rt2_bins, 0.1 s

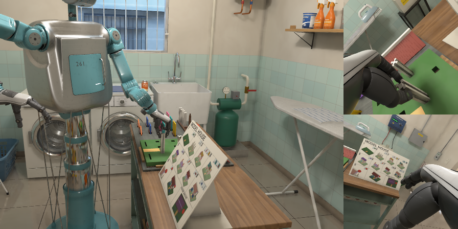R 337 -431 1129, 16 36 -92, 88 38 30, 96, tips 15 -12 123, 21 106 124, 4 106 125. L 454 179 935, 1 0 -100, -70 -72 -1, 5, tips 16 -32 124, 15 -61 125, 7 -45 63. Base. Camera 1279 -980 1450, -53 80 -27, 83 56 4

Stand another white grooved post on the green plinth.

0 128 128 128 128 128 128 0 128 128 128 128 128 128 128 128 128 128 128 124 128 128 128 255 128 128 128 128 128 128 128 128 128 128 128 128
